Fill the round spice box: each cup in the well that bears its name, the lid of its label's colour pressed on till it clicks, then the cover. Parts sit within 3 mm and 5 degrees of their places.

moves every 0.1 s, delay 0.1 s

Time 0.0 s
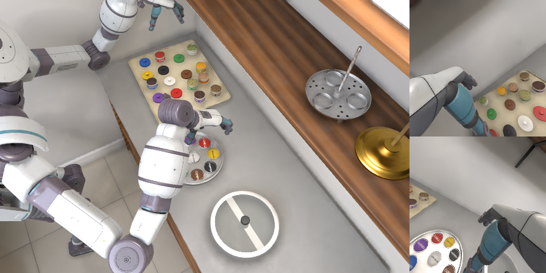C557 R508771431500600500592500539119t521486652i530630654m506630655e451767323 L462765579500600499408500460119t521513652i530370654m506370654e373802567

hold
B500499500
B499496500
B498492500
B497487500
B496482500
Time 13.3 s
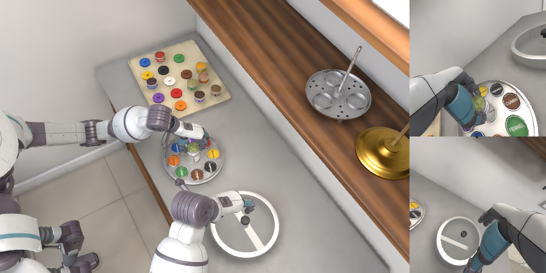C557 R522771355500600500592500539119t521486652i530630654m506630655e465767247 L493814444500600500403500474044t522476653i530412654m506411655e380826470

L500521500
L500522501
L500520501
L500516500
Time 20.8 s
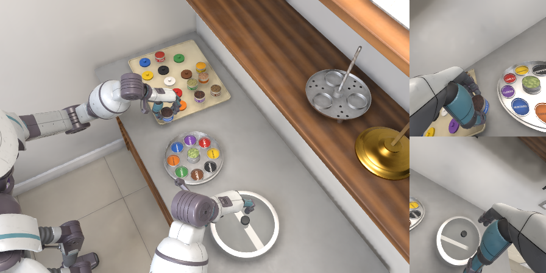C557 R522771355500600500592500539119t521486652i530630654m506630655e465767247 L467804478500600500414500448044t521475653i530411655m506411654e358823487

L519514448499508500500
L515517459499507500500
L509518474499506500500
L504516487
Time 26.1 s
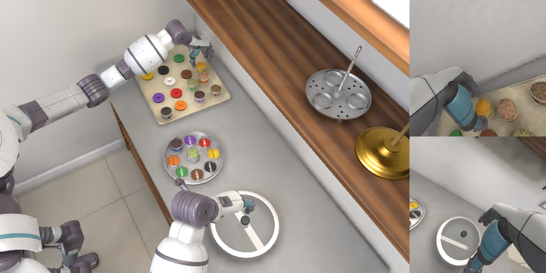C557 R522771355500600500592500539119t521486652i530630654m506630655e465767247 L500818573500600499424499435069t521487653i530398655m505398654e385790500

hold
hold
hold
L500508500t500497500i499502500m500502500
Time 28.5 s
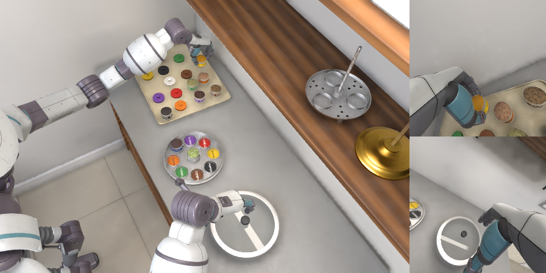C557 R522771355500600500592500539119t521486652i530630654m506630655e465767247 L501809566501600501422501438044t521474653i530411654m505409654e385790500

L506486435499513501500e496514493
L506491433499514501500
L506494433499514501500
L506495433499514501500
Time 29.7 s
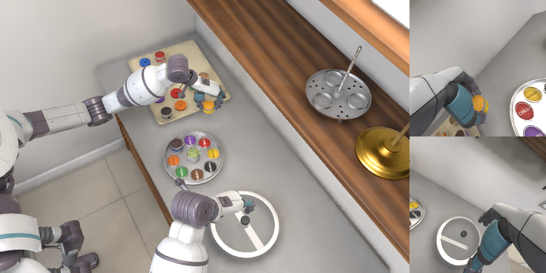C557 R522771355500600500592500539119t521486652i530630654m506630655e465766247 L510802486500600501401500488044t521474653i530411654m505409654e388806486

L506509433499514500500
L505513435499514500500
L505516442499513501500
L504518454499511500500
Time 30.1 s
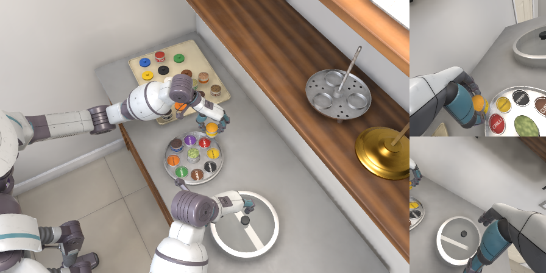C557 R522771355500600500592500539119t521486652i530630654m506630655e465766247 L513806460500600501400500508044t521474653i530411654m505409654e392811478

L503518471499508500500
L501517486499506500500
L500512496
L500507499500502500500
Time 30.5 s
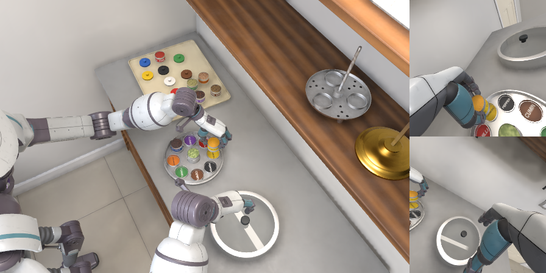C557 R522771355500600500592500539119t521486652i530630654m506630655e465766247 L514813449500600500402500518044t521474653i530411654m505409654e393814472

L500503500
L500501500500500500500
hold
hold
L500507500
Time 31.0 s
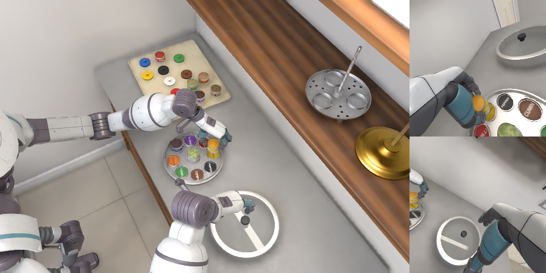C557 R522771355500600500592500539119t521486652i530630654m506630655e465766246 L514814449500600500402500519044t521474653i530411654m505409654e392815472

L500514499
L500520499
L500521499
L500519500
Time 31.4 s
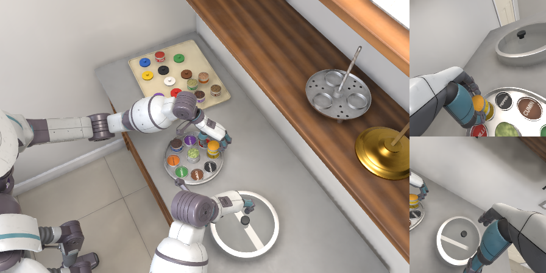C557 R522771355500600500592500539119t521486652i530630654m506630655e465766246 L514819449500600500402500519044t521474653i530411654m505409654e391817472

L500515500
L500511500
L499509500
L500505500
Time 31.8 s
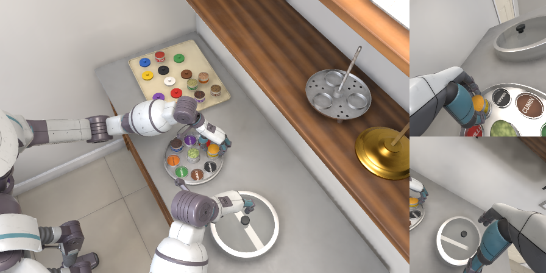C557 R522771355500600500592500539119t521486652i530630654m506630655e465766246 L514826448500600500402500519044t521474653i530411654m505409654e389819471

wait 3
L500501500t501495500i500503500m500502500
L500502500t500499500i500500501m500501500
Lt500501500i500499500m500499500
L500501500
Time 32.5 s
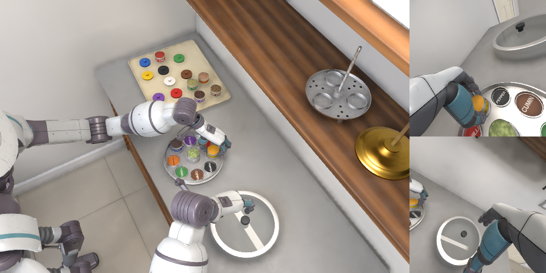C557 R522771355500600500592500539119t521486652i530630654m506630655e465766246 L514827449500600500402500519045t521475653i530410655m505409654e388820471

L500499500t500501500i500499499m500498500
L500496500t500501500i500498500
L500490500t500505500i500494500m500495500
L500484501t500508500i500491500m500492500
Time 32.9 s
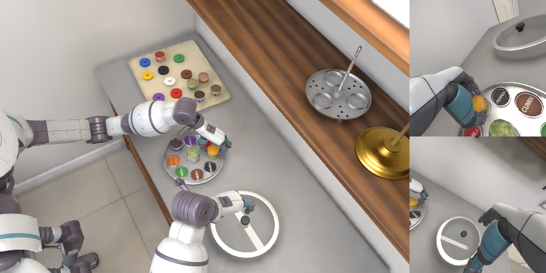C557 R522771355500600500592500539119t521486652i530630654m506630655e465766246 L514826448500600500402500519049t521477653i530408654m505407654e388820471

L500474506t500509500i500490500m500491500
L499468515
L497468535
L495474554
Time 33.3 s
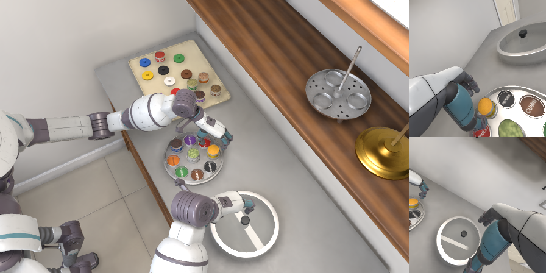C557 R522771355500600500592500539119t521486652i530630654m506630655e465766246 L514815452500600500402500519067t521486653i530398654m505398654e391816473

L494482566
L495486569
L495492569
L495493569
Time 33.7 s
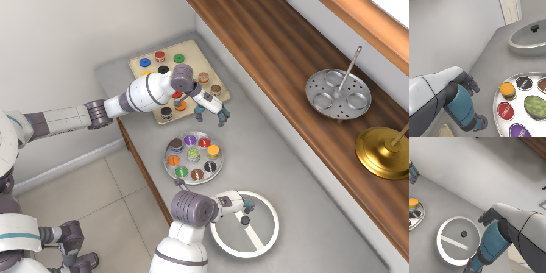C557 R522771355500600500592500539119t521486652i530630654m506630655e465766246 L511808478500600500402500519068t521486653i530398654m505398654e388809483

L495496569
L495497570
L494500570
L494502569
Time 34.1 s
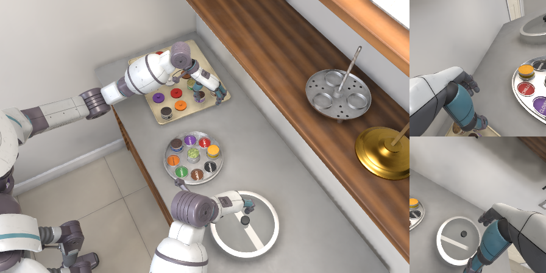C557 R522771355500600500592500539119t521486652i530630654m506630655e465766246 L508807506500600500402500519068t521486653i530398654m505397654e385801492

L495504569
L495507569
L495511569
L495514565
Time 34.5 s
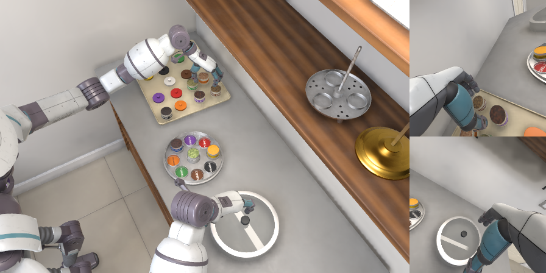C557 R522771355500600500592500539119t521486652i530630654m506630655e465766246 L505809534500600499402500519068t521486653i530398654m505397654e385792498

L496518553
L497520538
L499518520
L500514508
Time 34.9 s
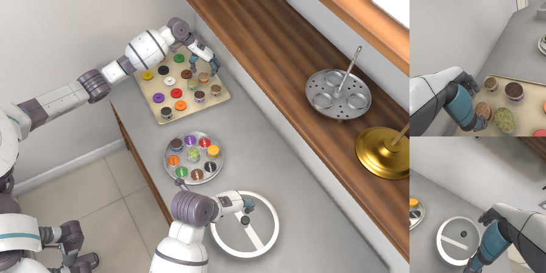C557 R522771355500600500592500539119t521486652i530630654m506630655e465766246 L503816554500600499402500519068t521486653i530398654m505397654e388784501

L500509501
L500507500
hold
hold
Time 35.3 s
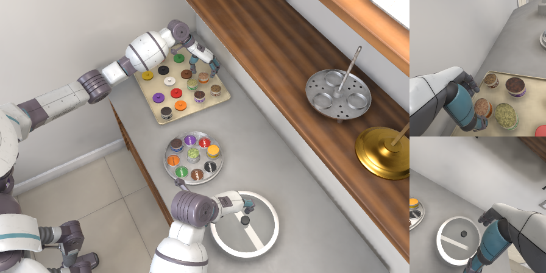C557 R522771355500600500592500539119t521486652i530630654m506630655e465766246 L503820555500600500402500519068t521486653i530398654m505397654e388784501

hold
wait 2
L500508499t500494500i500504500m501503500
L500515498t500491500i500507500m501507500
L500518498t500488500i500510500m500510500
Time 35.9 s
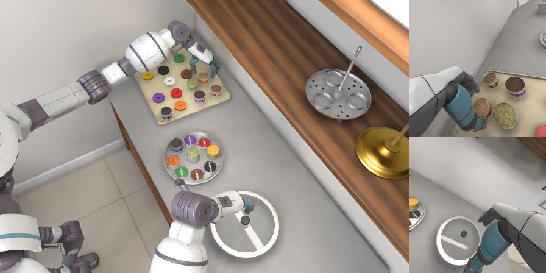C557 R522771355500600500592500539119t521486652i530630654m506630655e465766246 L503822555500600500402500519064t521484653i530400654m506399654e388784501

L500514499t500489500i500511500m500511500
L499509500t500491500i500511500m500511500
Lt500501500i500498500m500498500
L500501500t501497499i499498500m500498500
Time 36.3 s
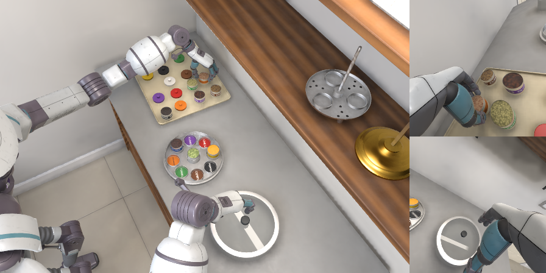C557 R522771355500600500592500539119t521486652i530630654m506630655e465766246 L503826554500600500402500519045t521475654i530411655m506409655e388787500

Lt501492498i499501499m500499499
Li500504499m500502499
Lt500490499i500508499m500506499
Lt500491499
hold
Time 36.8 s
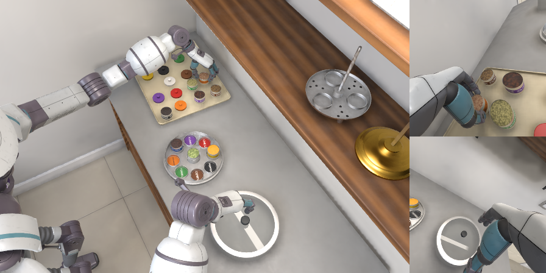C557 R522771355500600500592500539119t521486652i530630654m506630655e465766247 L503827554500600500402500519045t522473653i530409654m506407654e387787500

Lt500490498i500507499m500505499
L500496500
L500490500
L500478500
L499466500
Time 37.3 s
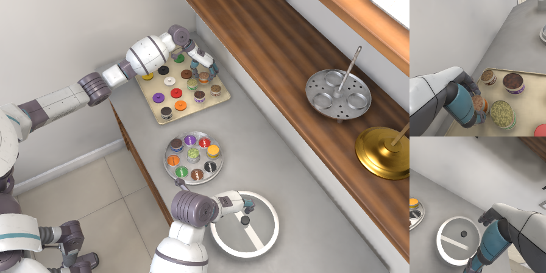C557 R522771355500600500592500539119t521486652i530630654m506630655e465766246 L503825554500600500402500519044t521473653i530410654m506408654e388786500

L496459491
L491459473500499500500
L486468456500498500500
L483478445499496500500
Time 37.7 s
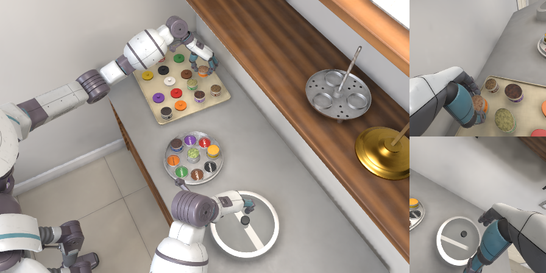C557 R522771355500600500592500539119t521486652i530630654m506630655e465766246 L502810550500600501402500518044t521473653i530410654m506408654e385786502

L482486441499496501500
L481491439499496501500
L482493438499496501500
L481496438499495501500
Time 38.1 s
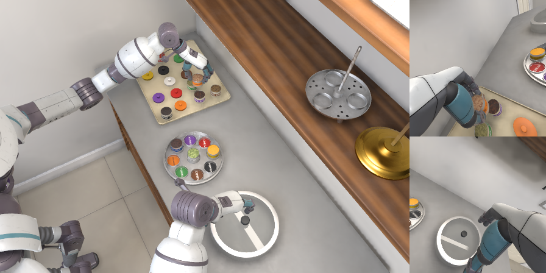C557 R522771355500600500592500539119t521486652i530630654m506630655e465766246 L496803527501600501401501513044t521473653i530410654m506408654e375798501

L481497438498495501500
L481499438498496501500
L481500437499496501500
L482501437499496500500
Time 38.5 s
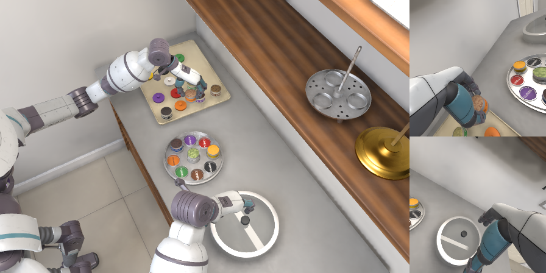C557 R522771355500600500592500539119t521486652i530630654m506630655e465766246 L488801502500600500400500506044t521473653i530410654m506408654e368807497

L481502437499496500500
L481503438499496501500
L481505438499496501500
L482507439499495501500
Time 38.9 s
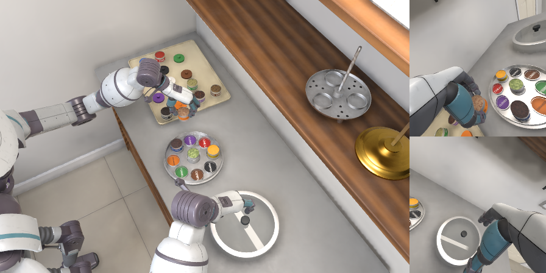C557 R522771355500600500592500539119t521486652i530630654m506630655e465766247 L481801477501600500400501500044t521473653i530410654m506408654e366815491

L482510439500495501500
L482512440500496501500
L484515446500497501500
L487518457499497500500
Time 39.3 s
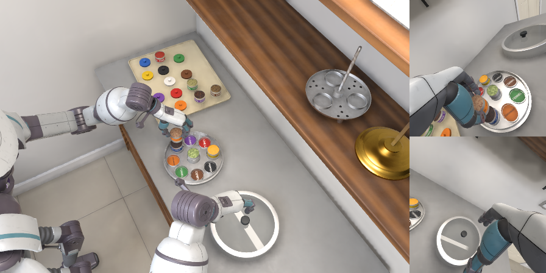C557 R522771355500600500592500539119t521486652i530630654m506630655e465766247 L475805452500600500400500493044t521473653i530410654m506408654e366822483

L492518472499497500500
L495517486
L499512496
L500508499
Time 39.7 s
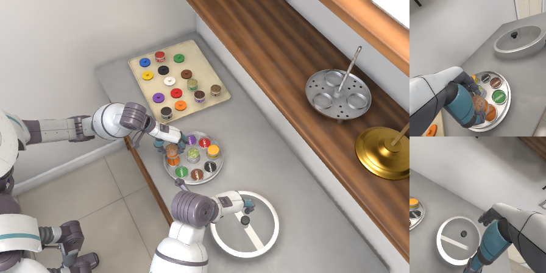C557 R522771355500600500592500539119t521486652i530630654m506630655e465766247 L471812439500600500401500489044t521473653i530410654m506408654e365828477

hold
L500501500
hold
hold
hold
